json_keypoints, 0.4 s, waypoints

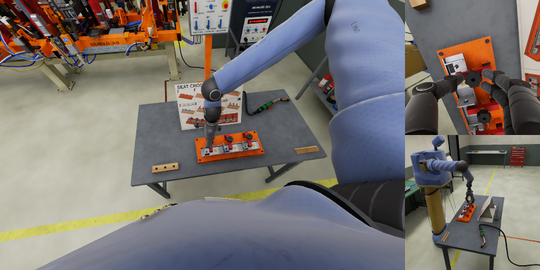R 532 -114 107, 0 0 -100, 95 -31 0, 38, tips 0 -31 177, 15 29 178, -15 29 178. Base. Head -8 58. Camera 126 -15 844, 52 -7 -85, -14 -99 0
{"arm": {"points": [532.2, -114.2, 226.8, 504.6, -105.4, 106.8, 559.5, -123.0, 106.8], "thumb": [0.0, -30.8, 176.8], "index": [15.2, 29.2, 177.9], "middle": [-15.2, 29.4, 178.0]}, "base": [0.0, 0.0, 0.000], "head": [-0.139, 1.013]}

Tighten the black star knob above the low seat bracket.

{"arm": {"points": [532.0, -114.2, 226.5, 512.8, -105.4, 106.6, 550.4, -122.5, 106.5], "thumb": [0.0, -22.5, 176.9], "index": [15.2, 20.7, 177.9], "middle": [-15.2, 22.6, 178.1]}}
